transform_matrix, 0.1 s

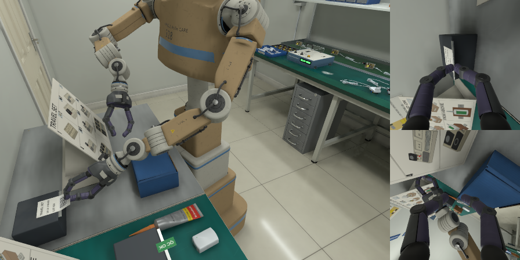R 439 81 1008, 41 55 -73, -88 4 -47, 24, tips 0 -21 146, 0 20 147. L 657 192 935, 87 -22 -44, -42 11 -90, 0, tips 0 4 145, 0 -8 146. Base. Camera 663 783 1480, -52 -64 -56, -77 64 -1
right matrix: 0.231 -0.883 0.409 0.439 -0.833 0.037 0.551 0.081 -0.502 -0.469 -0.727 1.008; gripper: 0.024; thumb: 0.000 -0.021 0.146; index: 0.000 0.020 0.147
left matrix: -0.249 -0.423 0.871 0.657 -0.969 0.108 -0.224 0.192 0.001 -0.900 -0.436 0.935; gripper: 0.000; thumb: 0.000 0.004 0.145; index: 0.000 -0.008 0.146
base: 0.000 0.000 0.000

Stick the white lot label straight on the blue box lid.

right matrix: 0.232 -0.882 0.410 0.438 -0.834 0.037 0.551 0.082 -0.501 -0.469 -0.727 1.009; thumb: 0.000 -0.021 0.147
left matrix: -0.240 -0.406 0.882 0.639 -0.971 0.097 -0.219 0.195 0.003 -0.908 -0.418 0.959; thumb: 0.000 -0.002 0.142; index: 0.000 0.004 0.141
